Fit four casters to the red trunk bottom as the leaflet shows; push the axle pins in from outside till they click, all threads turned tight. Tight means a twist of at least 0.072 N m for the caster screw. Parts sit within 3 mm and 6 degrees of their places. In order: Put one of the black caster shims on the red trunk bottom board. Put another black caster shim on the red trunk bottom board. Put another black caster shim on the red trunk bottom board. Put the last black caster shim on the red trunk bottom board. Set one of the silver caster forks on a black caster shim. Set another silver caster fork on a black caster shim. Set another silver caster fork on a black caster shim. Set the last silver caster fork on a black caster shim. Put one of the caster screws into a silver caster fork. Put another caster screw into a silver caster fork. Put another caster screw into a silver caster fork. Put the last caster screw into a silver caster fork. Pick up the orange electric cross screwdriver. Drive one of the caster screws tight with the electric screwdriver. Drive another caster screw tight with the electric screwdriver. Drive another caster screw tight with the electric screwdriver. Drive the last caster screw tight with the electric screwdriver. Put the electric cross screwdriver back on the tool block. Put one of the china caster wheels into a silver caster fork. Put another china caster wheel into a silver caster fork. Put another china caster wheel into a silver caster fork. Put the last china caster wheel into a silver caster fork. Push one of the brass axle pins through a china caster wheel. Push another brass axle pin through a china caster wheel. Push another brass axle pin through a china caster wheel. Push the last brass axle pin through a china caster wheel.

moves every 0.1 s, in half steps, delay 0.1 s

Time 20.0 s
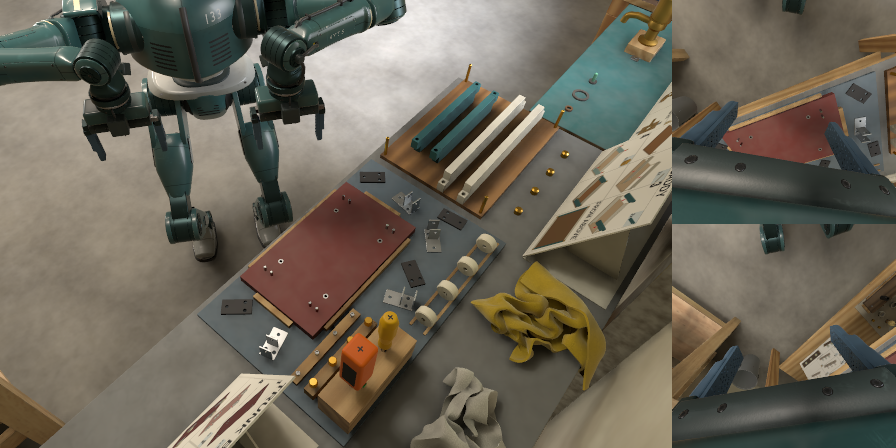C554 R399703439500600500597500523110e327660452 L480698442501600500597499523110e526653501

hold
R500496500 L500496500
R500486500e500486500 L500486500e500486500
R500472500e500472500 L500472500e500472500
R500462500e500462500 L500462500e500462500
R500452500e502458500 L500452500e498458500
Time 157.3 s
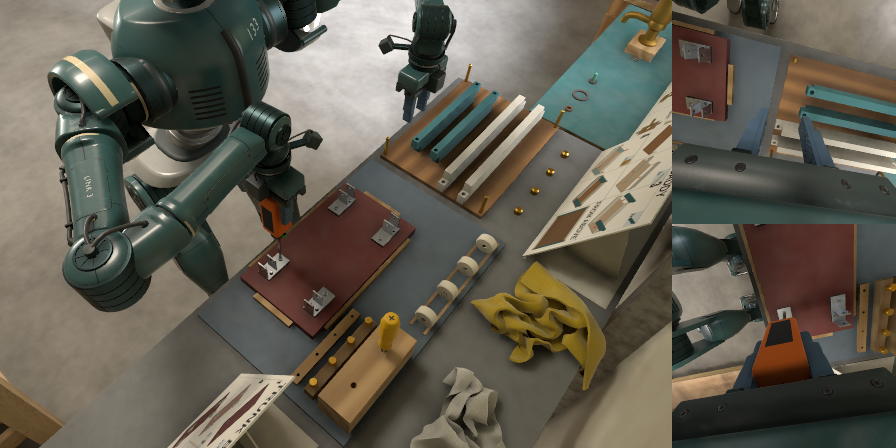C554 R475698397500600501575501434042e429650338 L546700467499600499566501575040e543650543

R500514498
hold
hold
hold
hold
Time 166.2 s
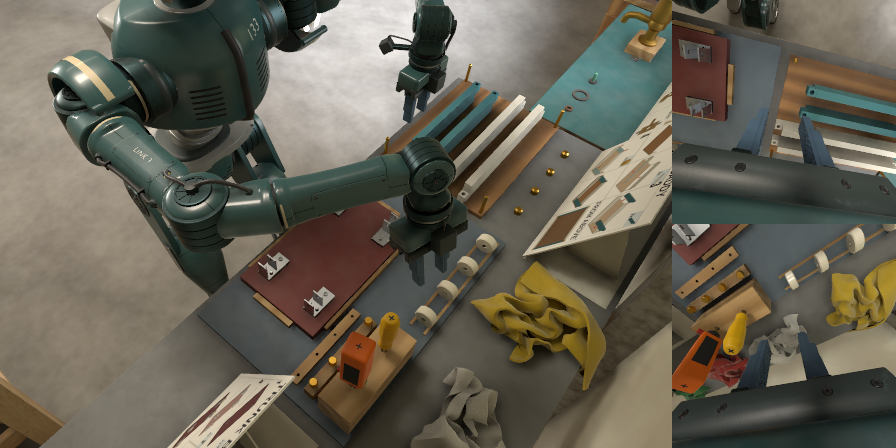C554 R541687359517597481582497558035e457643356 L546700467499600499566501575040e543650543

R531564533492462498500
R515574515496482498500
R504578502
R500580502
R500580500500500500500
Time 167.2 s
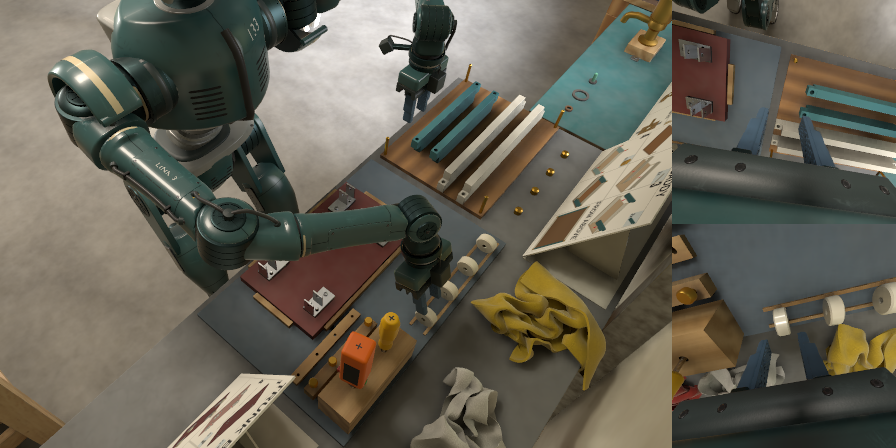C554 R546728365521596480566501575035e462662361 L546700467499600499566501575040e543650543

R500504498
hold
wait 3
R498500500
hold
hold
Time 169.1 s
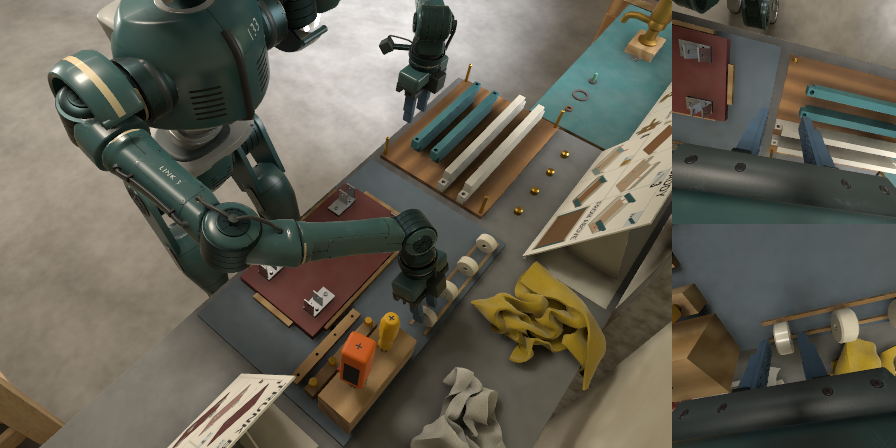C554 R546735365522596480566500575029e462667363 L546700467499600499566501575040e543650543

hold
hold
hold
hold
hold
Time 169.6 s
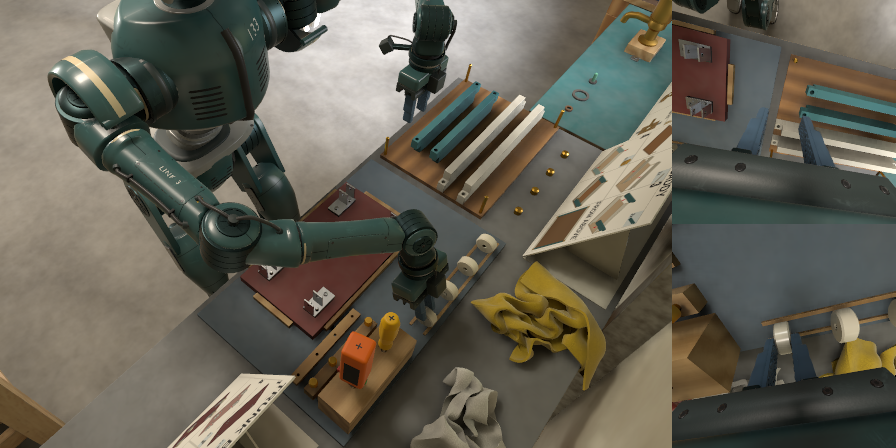C554 R546735365522596480566500575019e462667363 L546700467499600499566501575040e543650543

R500484500
R496466500
R480438499
R462416497
R454406496
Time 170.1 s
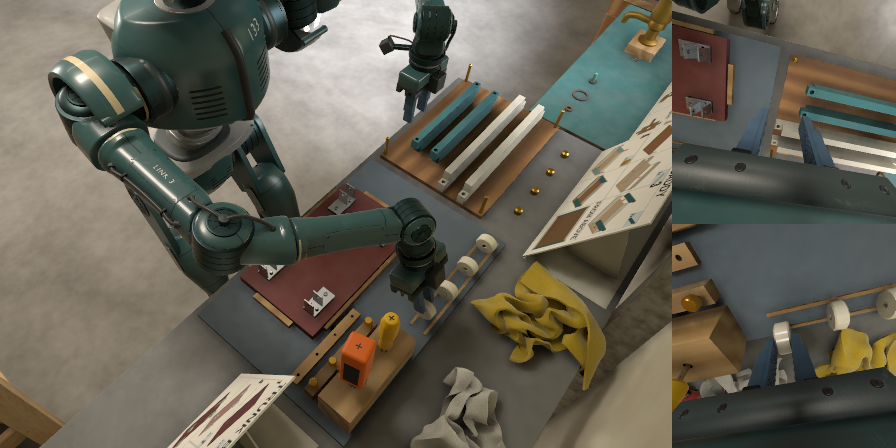C554 R543725365522596481566500575019e460663360 L546700467499600499566501575040e543650543

R452406498
R442412500502500504500
R424426499506500508500
R404456498511500514500
R386482500515500521500
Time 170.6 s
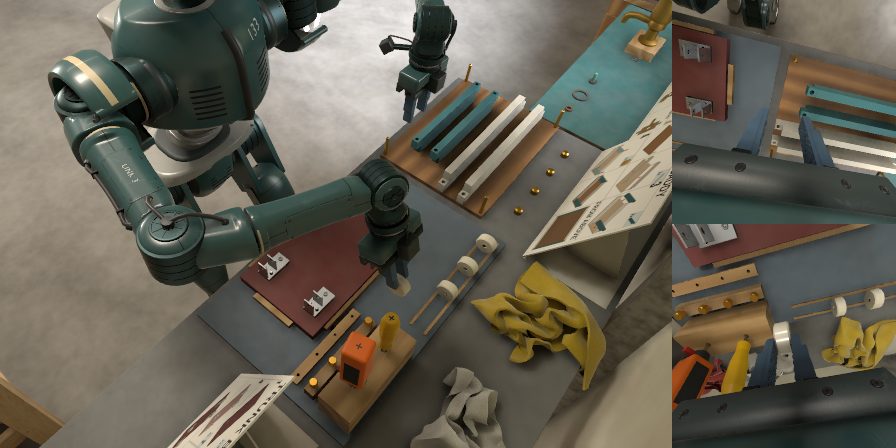C554 R526703365519597483566500575019e448650348 L546700467499600499566501575040e543650543

R378500501519500523500
R382510501519500523500
R406534502515500519500
R440556502510500512500
R470570501506500508500
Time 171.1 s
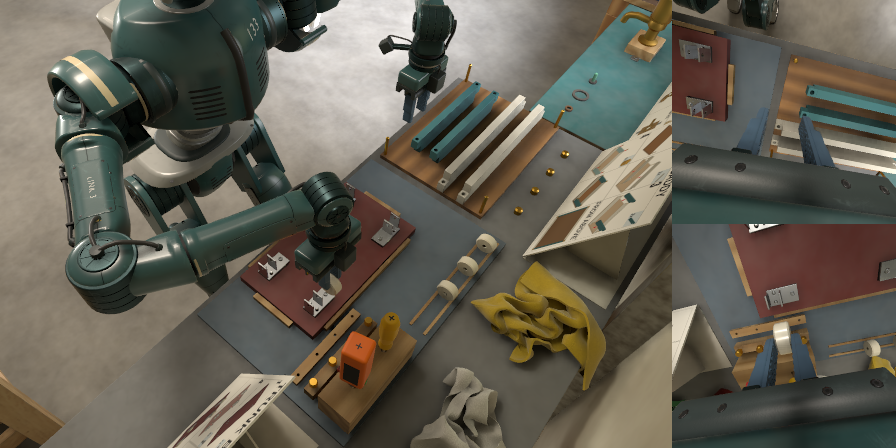C554 R498707366502600498566500575019e429651338 L546700467499600499566501575040e543650543

R490568500
R498544500
hold
R500500500
R500500500
R498500502
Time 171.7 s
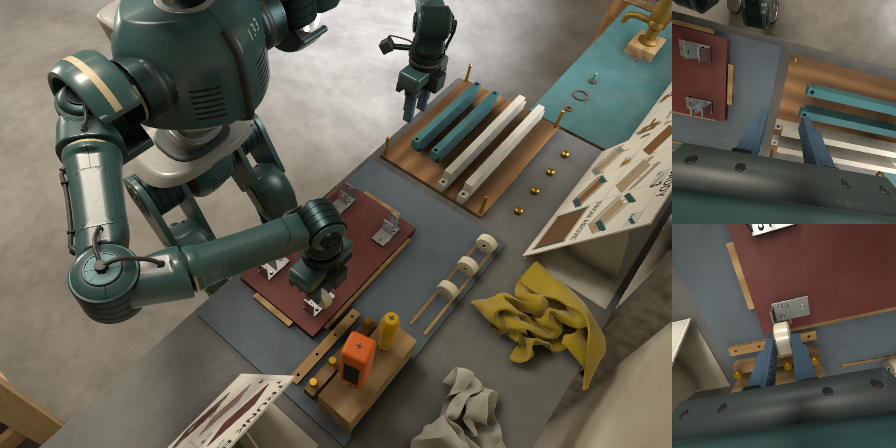C554 R495718366499600500566500575019e427658338 L546700467499600499566501575040e543650543

R486502511
R475506521498502500500
R481510515
R492512506500500502500
R500518500
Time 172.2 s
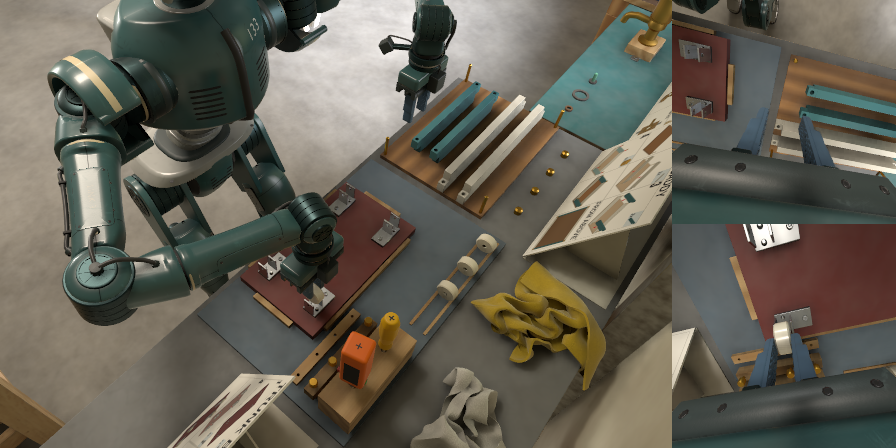C554 R491720369499600499566501575019e425658337 L546700467499600499566501575040e543650543

R502524500
R500526500
R500526502
R500520500
R500512500
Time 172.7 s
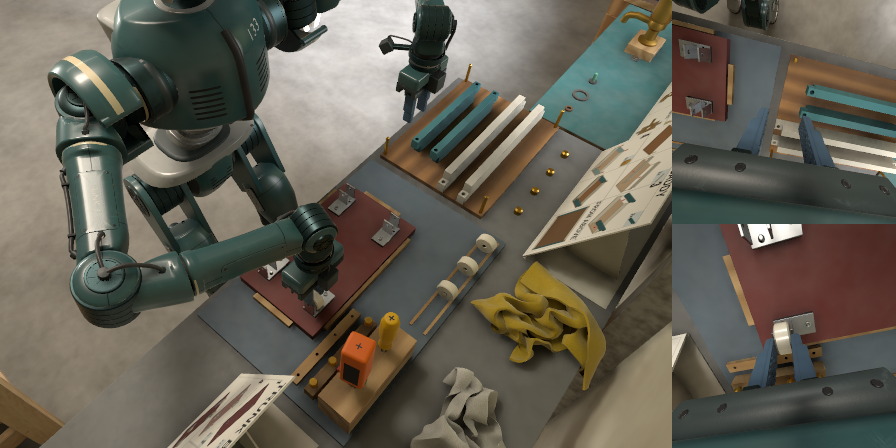C554 R492727369499600499566502575019e426661338 L546700467499600499566501575040e543650543

hold
R500502500
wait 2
R500500500500500500510
R500500500500500500509
hold
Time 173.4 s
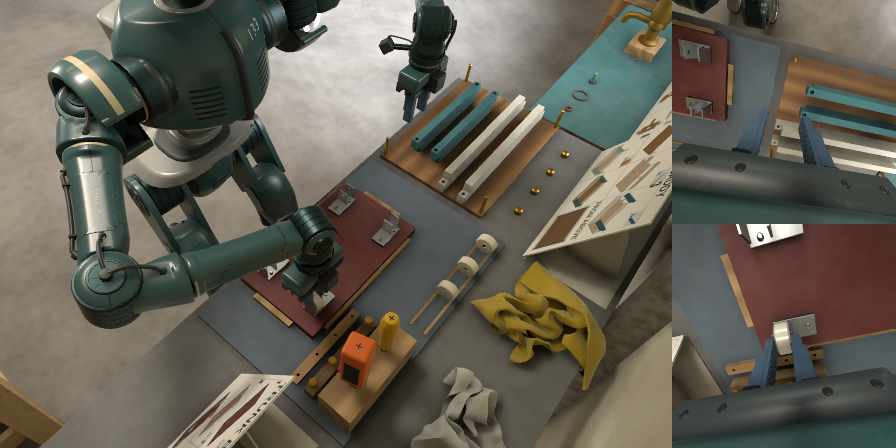C554 R492728369499600499566502575023e426662338 L546700467499600499566501575040e543650543

hold
R500492500 L513510480498500498495
R500476500 L538530445494500494500e528494455
R486460491 L555542420492500490500e538494437
R459450480 L559544414492500490500
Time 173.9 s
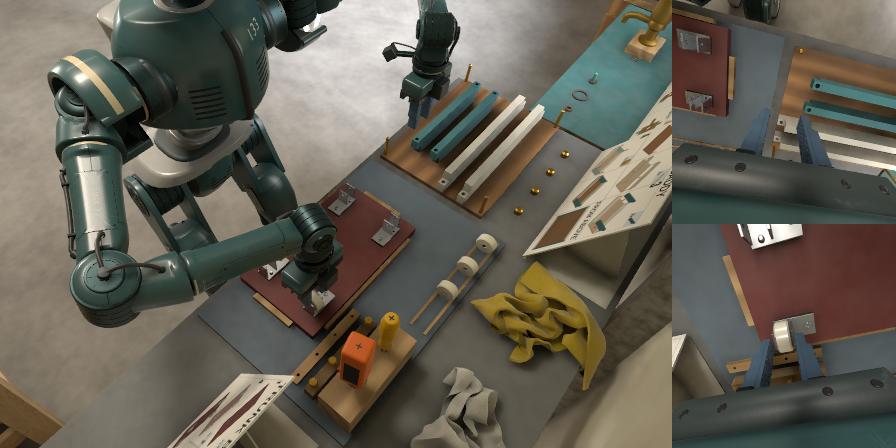C554 R491725369499600499566501575028e426661338 L550703462501600497566501575035e546649538

R433448473 L557544412492500490500
R417452465 L557546412490500488500
R409460462500500500500 L557546412490500488500
R407460462e390474498 L557546414490500490500
R407458462 L559546412490500490500
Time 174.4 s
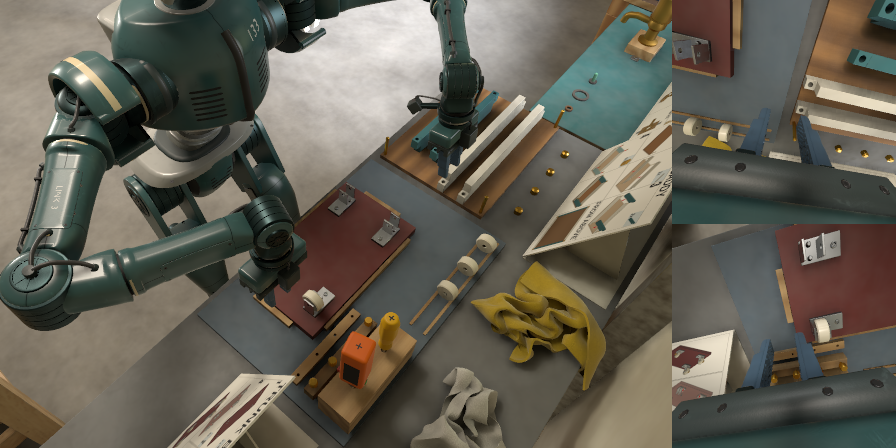C554 R473712362500600499566501575028e405655334 L566716438511599491566500575035e555651518

R407460460 L559546412490500488500
R407460460 L559546412490500488500e507520420
R407458460 L559544412490500488500e501522420
R429468471 L545534432492500490500e499520436
R466486487 L521518467
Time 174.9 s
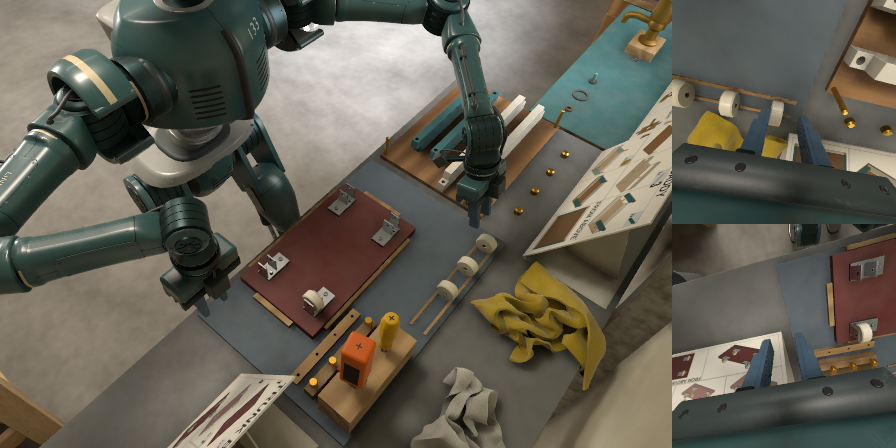C554 R448701352500600499566501575028e375650340 L581728414520596483566499575035e558657496

hold
R500500500 L502498500498500500500
hold
hold
hold
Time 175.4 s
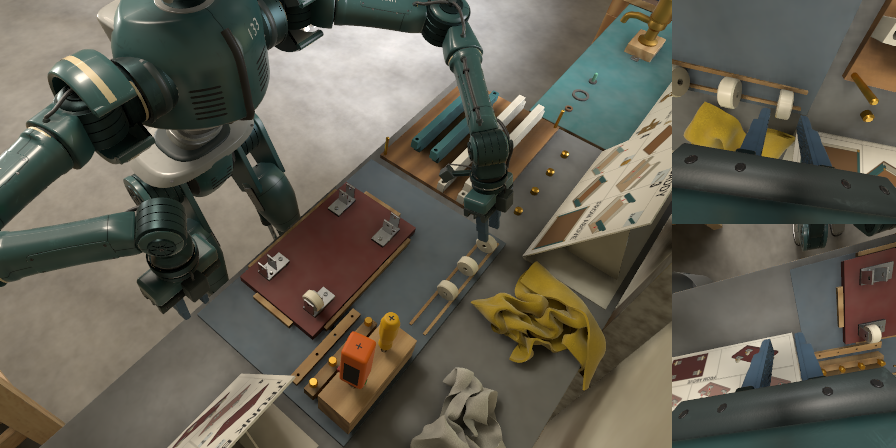C554 R444699350499600499566501575028e370650342 L584731410522596481566499575035e558659492

L500508500
L502516498
L502524498
L500526500
L500518500
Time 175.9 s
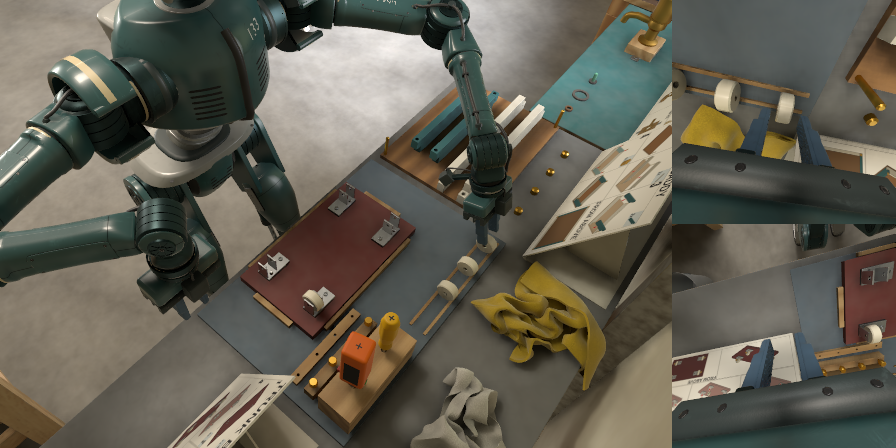C554 R444699350499600499566501575028e370650342 L584734410522596481566499575035e557660491

hold
L500500500
L500500500500500500480
hold
hold
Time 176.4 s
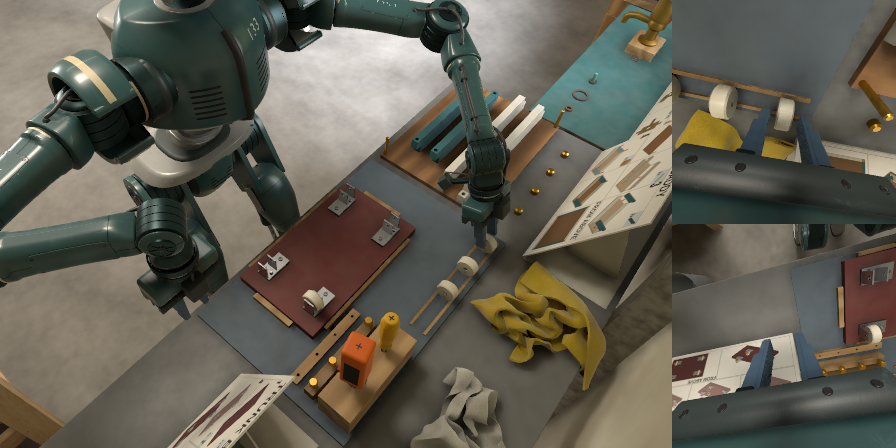C554 R444699350499600499566501575028e370650342 L584736410522596481566499575034e557661491

hold
hold
hold
hold
hold
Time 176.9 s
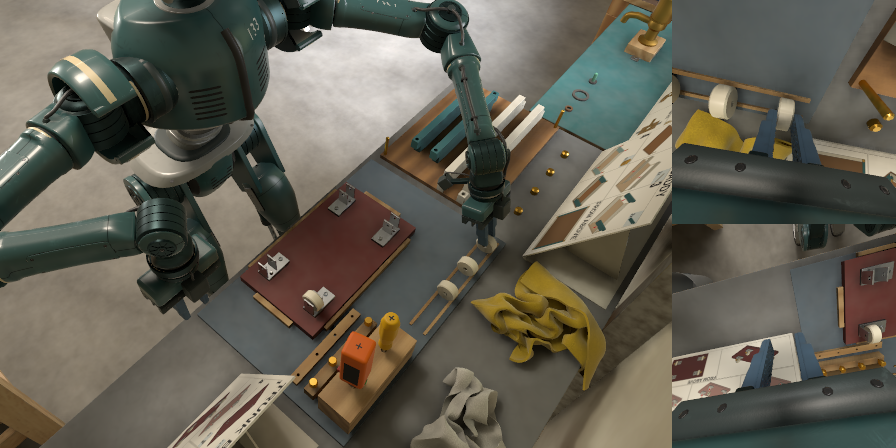C554 R444699350499600499566501575028e370650342 L584736410522596481566499575019e557661491

L500484500
L496464502
L474438509
L445424518e505458532
L423432527504500502500
